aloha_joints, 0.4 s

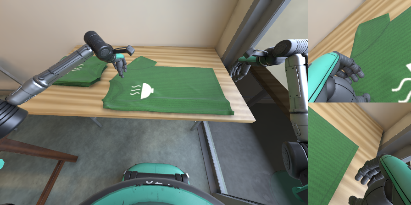R joints 38 39 -2 92 39 -84 2, 589 -390 899, -1 0 -100, 100 1 -1, 32, tips 15 23 124, 21 70 125, 4 70 125, -13 70 122, -28 73 109. L joints 65 48 -55 103 43 -77 46, 590 197 902, 0 1 -100, -100 -2 0, 32, tips 15 -23 124, 21 -70 125, 4 -70 126, -12 -70 122, -27 -72 110. Torso joints 221. Base. Head 3 46. Camera 144 4 1260, 58 4 -81, 5 -100 -1
[1.139, 0.833, -0.957, 1.794, 0.755, -1.353, 0.812, 0.33, 0.015, -0.023, 0.124, 0.021, -0.070, 0.125, 0.004, -0.070, 0.126, -0.012, -0.070, 0.122, -0.027, -0.072, 0.110, 0.660, 0.673, -0.027, 1.612, 0.673, -1.459, 0.036, 0.33, 0.015, 0.023, 0.124, 0.021, 0.070, 0.125, 0.004, 0.070, 0.125, -0.013, 0.070, 0.122, -0.028, 0.073, 0.109, 0.221, 0.000, 0.000, 0.000, 0.051, 0.798]

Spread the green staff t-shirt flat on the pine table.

[1.139, 0.833, -0.957, 1.793, 0.754, -1.352, 0.812, 0.33, 0.015, -0.024, 0.125, 0.021, -0.070, 0.125, 0.004, -0.070, 0.126, -0.013, -0.070, 0.122, -0.027, -0.072, 0.109, 0.661, 0.672, -0.028, 1.611, 0.672, -1.458, 0.036, 0.33, 0.015, 0.023, 0.124, 0.021, 0.070, 0.125, 0.004, 0.070, 0.125, -0.013, 0.071, 0.122, -0.028, 0.073, 0.109, 0.221, 0.010, 0.053, 0.002, 0.050, 0.798]
